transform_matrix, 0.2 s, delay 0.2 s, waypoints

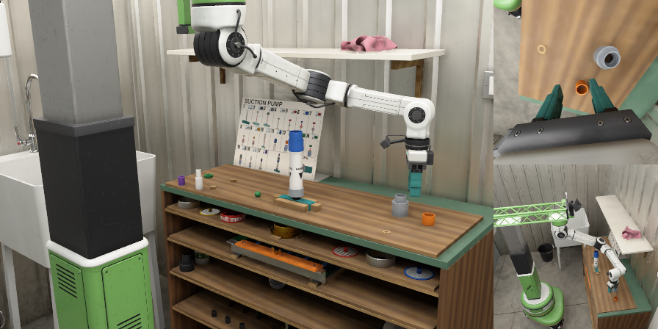R 730 -369 121, -1 1 -100, 86 50 0, 52. Base. Camera -676 -1023 607, 70 66 -26, 68 -74 -3
matrix: -0.505 0.863 -0.007 0.730 0.863 0.505 0.009 -0.369 0.011 -0.002 -1.000 0.121; gripper: 0.052
base: 0.000 0.000 0.000

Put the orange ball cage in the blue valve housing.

matrix: -0.485 0.875 0.000 0.748 0.875 0.485 -0.004 -0.395 -0.004 -0.002 -1.000 0.095
